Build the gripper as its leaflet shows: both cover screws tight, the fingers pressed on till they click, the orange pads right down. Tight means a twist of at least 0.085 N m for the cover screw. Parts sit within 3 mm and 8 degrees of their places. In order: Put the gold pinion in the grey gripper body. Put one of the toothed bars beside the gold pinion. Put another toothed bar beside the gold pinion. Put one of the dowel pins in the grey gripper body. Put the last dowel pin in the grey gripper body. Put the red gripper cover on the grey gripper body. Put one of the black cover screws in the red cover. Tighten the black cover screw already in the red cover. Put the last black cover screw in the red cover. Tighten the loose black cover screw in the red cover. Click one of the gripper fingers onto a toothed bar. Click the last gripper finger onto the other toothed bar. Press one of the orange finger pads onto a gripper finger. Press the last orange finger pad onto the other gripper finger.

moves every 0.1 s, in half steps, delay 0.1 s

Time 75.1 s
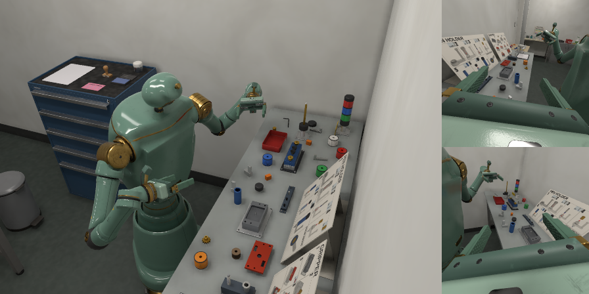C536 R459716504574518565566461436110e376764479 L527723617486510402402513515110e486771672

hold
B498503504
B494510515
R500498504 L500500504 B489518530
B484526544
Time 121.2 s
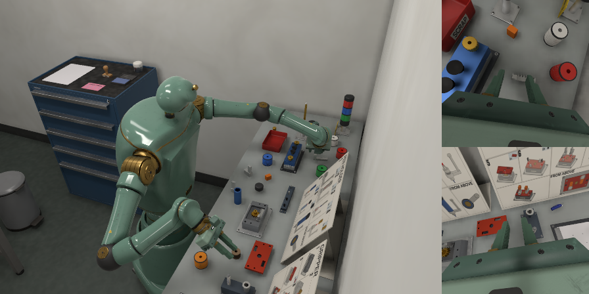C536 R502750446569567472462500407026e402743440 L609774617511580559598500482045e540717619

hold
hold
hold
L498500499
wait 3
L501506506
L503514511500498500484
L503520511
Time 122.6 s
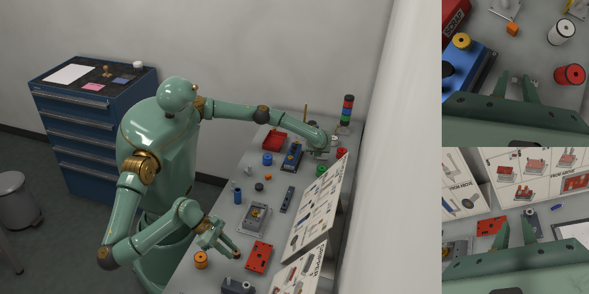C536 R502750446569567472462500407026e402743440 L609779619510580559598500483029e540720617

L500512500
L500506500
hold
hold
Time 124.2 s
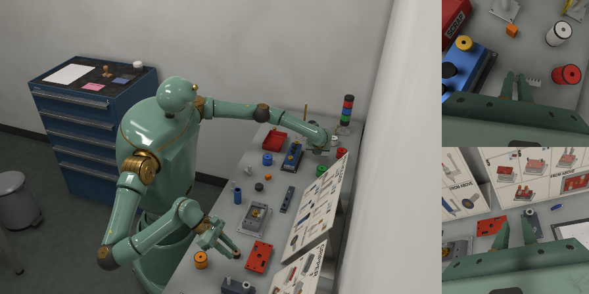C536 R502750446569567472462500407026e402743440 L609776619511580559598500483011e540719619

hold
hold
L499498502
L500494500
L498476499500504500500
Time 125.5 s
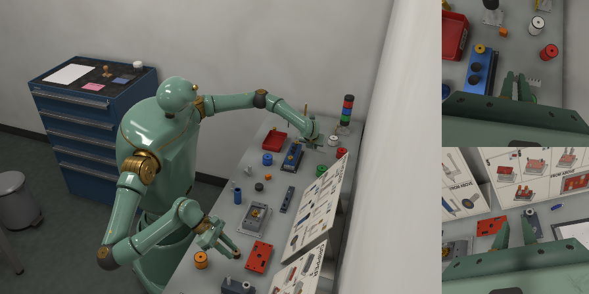C536 R502750446569567472462500407026e402743440 L600760603531580552586500448011e540707632

L456498431500536500500
L456498431500536500500
L457498429500536500500
L457498429499536502500
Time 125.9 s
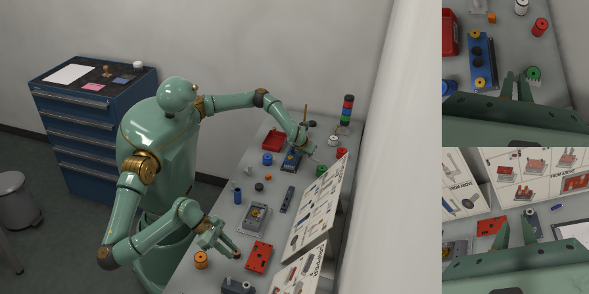C536 R502750446569567472462500407026e402743440 L592760589544579542569500428011e540706631

L456500431499534502500
L464500445500528500500
L475500461500520500500
L486498480500512500500
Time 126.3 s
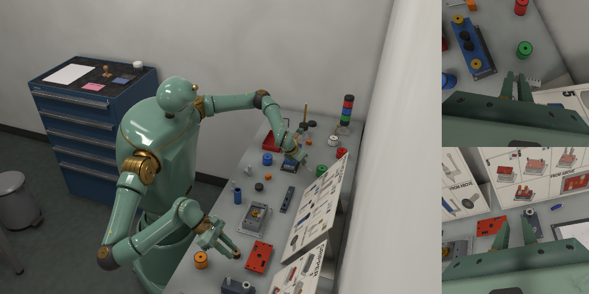C536 R502750446569567472462500407026e402743440 L584760576551580532552500415011e540707629

L494498494
hold
hold
B496498500
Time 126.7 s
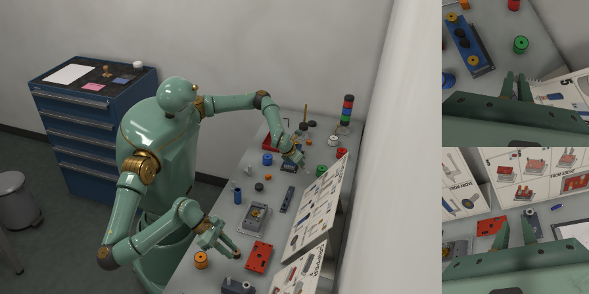C536 R502750446569567472462500407026e402743440 L582760574553580529548501412011e540707628

B486494500
L496496500 B472489501
B461485501
B454482501
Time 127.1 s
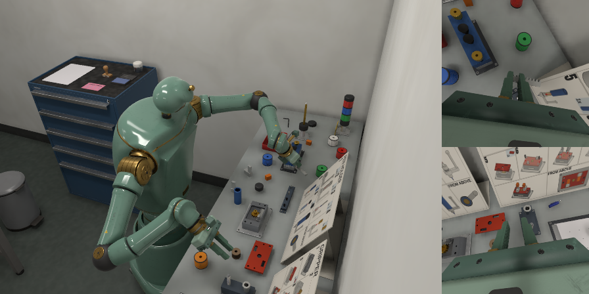C536 R494750446569567472462500407026e390743440 L574760574552580529548501412011e529707628

L497498501498500499500 B453482501
B458484501
B468488500
B482493500
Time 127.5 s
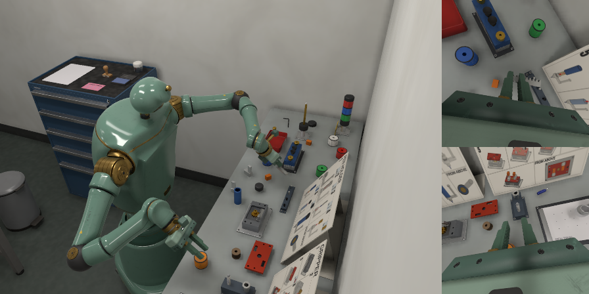C536 R473750447569567472462500407026e372743440 L553759575553580529548500412011e510707629

hold
hold
hold
hold
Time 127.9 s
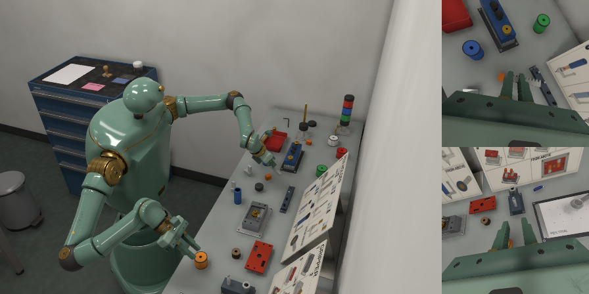C536 R471750447569567472463500407026e371743440 L551760575553580529548500412011e509707629

hold
hold
hold
hold
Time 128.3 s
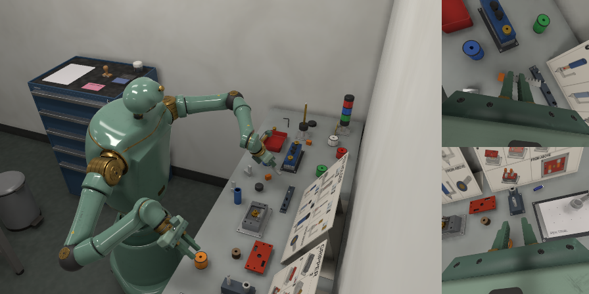C536 R471750447569567472462500407026e370743440 L551760575553580529548500412011e509707629

L497498498
L491498488500508500500
L482498472500516500500
L472498454500526500500
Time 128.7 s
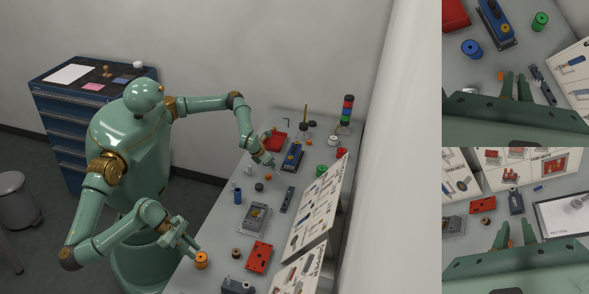C536 R471750447569567472462500407026e371743440 L550760573554580527545500411011e509707629

L464498440498532499500
L461498434498536499500
L459498433500536500500
L458498434501536498500
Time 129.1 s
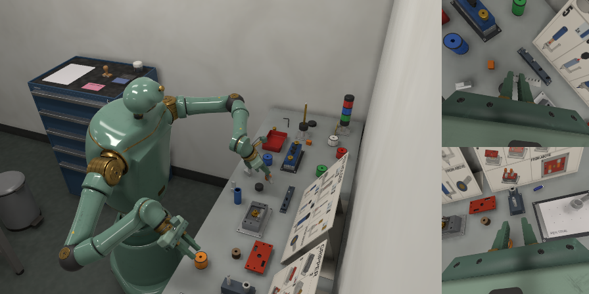C536 R471750447569567472462500407026e371743440 L541760558559580512519500402011e509709624

L458498434498536499500
L458498434498536499500
L458498434498536499500
L456500433500538500500
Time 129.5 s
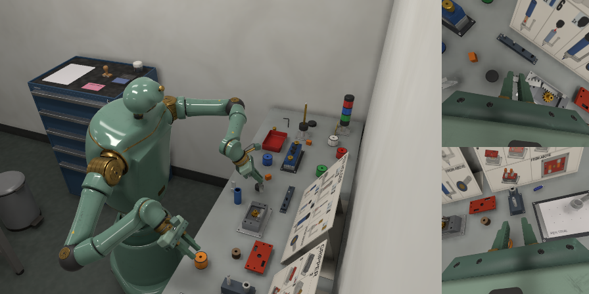C536 R471750447569567472462500407026e371743440 L534760546560580498496500400011e509710619

L458500434500536500500
L460504435498536499500
L461512441498534499500
L471520459498524499500
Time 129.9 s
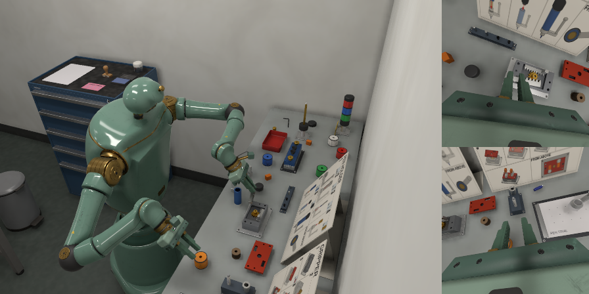C536 R471750447569567472462500407026e371743440 L525761532558580483470501405011e508714613

L484526476498514499500
L492520490
L497508498499502502500
hold
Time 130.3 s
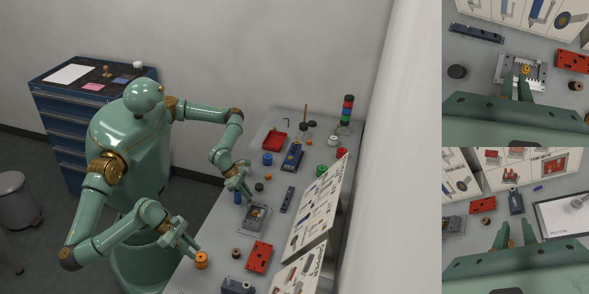C536 R471750447569567472462500407026e371743440 L522766527556580477461500408011e508718610

hold
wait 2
L506504499
L513508494
L515514491
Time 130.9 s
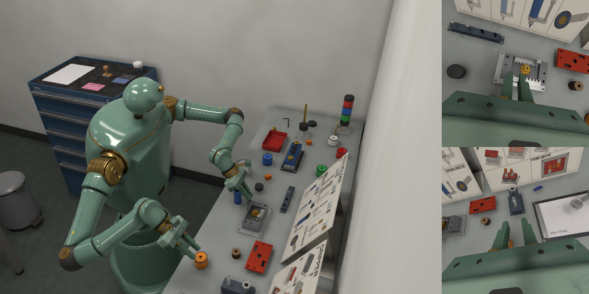C536 R471750447569567472462500407026e371743440 L522766527555580477461500408011e508718610

L515518491
L509520496
L503518499
L500514500
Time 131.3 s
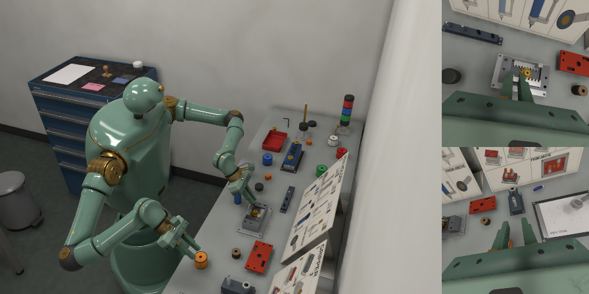C536 R471750447569567472462500407026e371743440 L525770525555580477461500408011e507722609

L499512502
L499508502
L499504502
hold
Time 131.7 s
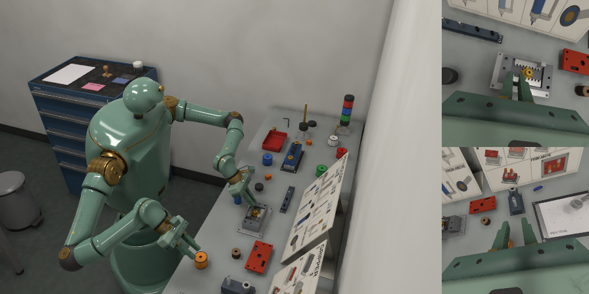C536 R471750447569567472462500407026e371743440 L526773525555580477461500408011e507723609

hold
L500500500
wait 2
L497502501
L497506501
L497508501
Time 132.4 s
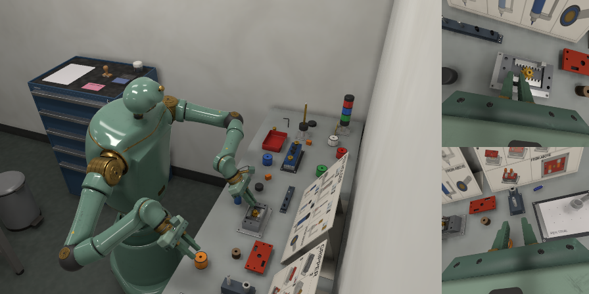C536 R471750447569567472462500407026e371743440 L526773525556580477461500408011e507723609

L499512502
L499514502
hold
L498514499
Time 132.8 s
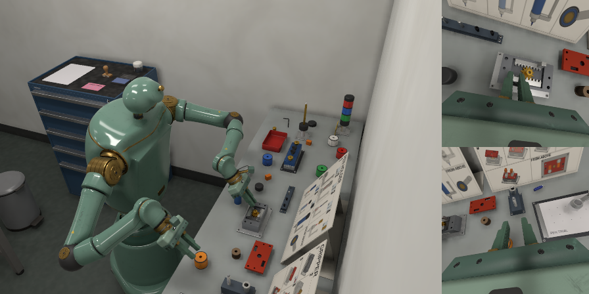C536 R471750447569567472462500407026e371743440 L526773525556579476461499408011e507724609

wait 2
L500508500
L498504499
L497504501
hold
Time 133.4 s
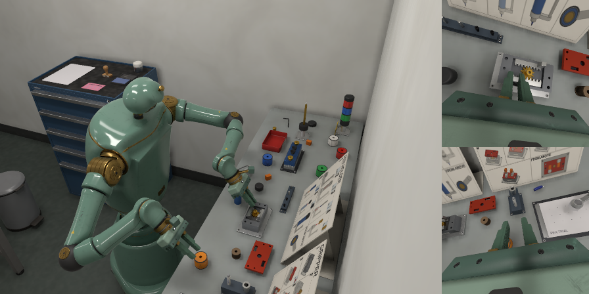C536 R471750447569567472462500407026e371743440 L525773525556579476461500408011e507723609

L497502501
L498502499
hold
L501502498
hold
L502502501
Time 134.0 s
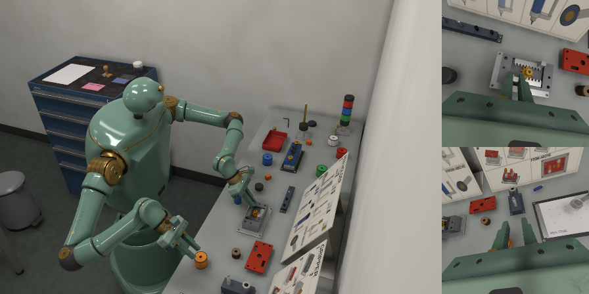C536 R471750447569567472462500407026e371743440 L525773525555580476461500408011e507723609

hold
L502500504
L500500504
hold
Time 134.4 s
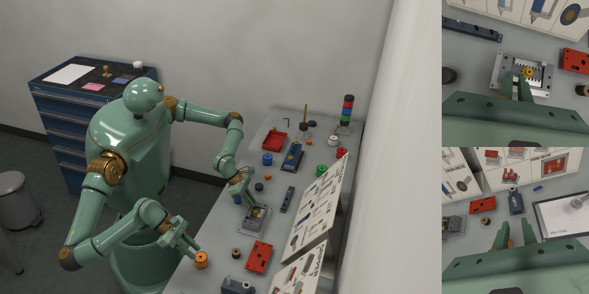C536 R471750447569567472462500407026e371743440 L525773525555580476461500408011e507723609

L500500500
hold
L500504500
L500510500
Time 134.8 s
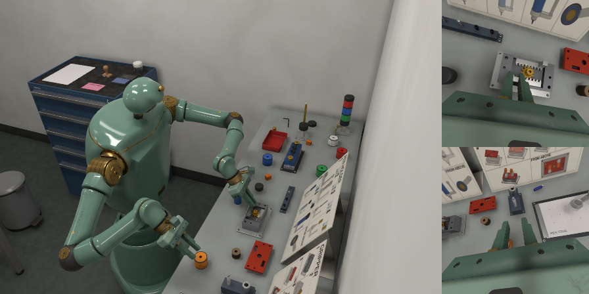C536 R471750447569567472462500407026e371743440 L525774525555580477461500408011e507724609

hold
hold
hold
L500500500500500500515
L500500500500500500511
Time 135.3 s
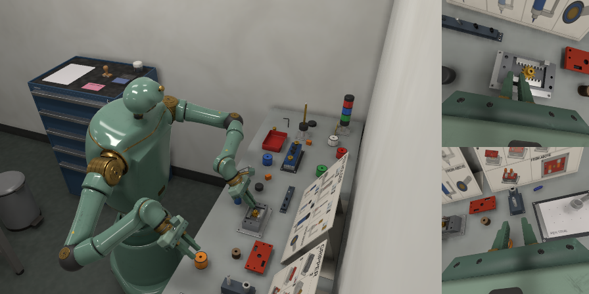C536 R471750447569567472462500407026e371743440 L525775525555580477461500408011e507724609

hold
hold
L497490501
L497476501
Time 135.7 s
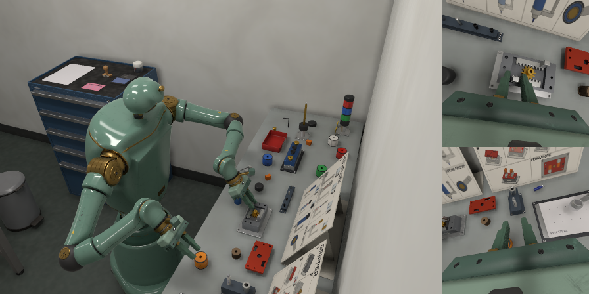C536 R471750447569567472462500407026e371743440 L526775525555580477461500408022e507724609

L504460505499500497500
L516446512
L537450527499500497500
L562468545498500496500
